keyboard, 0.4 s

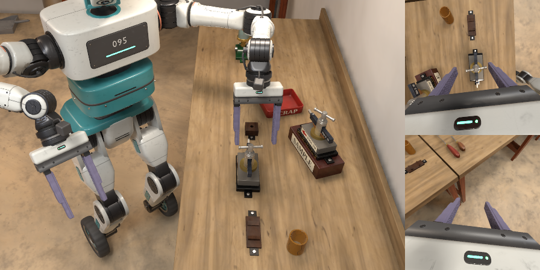R -273 805 607, 36 81 -47, -80 0 -61, 75. L 158 823 851, 2 95 -30, -100 1 -3, 95. Base. Camera 979, 1 69 73, 100 -1 0

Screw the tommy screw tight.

L> a9 f2 w2 i13 e2 j1
